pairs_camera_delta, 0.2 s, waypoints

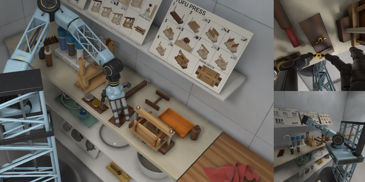R -124 105 1819, 0 82 58, 45 52 -73, 35, tips 0 -31 175, 30 102 173, 0 27 177, -30 106 172. Camera 1422, 9 -71 -70

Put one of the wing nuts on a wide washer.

position x=+4 y=-4 z=-21 rotation rx=-1.0 ry=+5.0 rz=+5.5 grip=-15 thumb thumb_x=+0 thumb_y=+11 thumb_z=-3 index index_x=+0 index_y=-7 index_z=+3 middle middle_x=+0 middle_y=-17 middle_z=-5 ring ring_x=+0 ring_y=+0 ring_z=+0
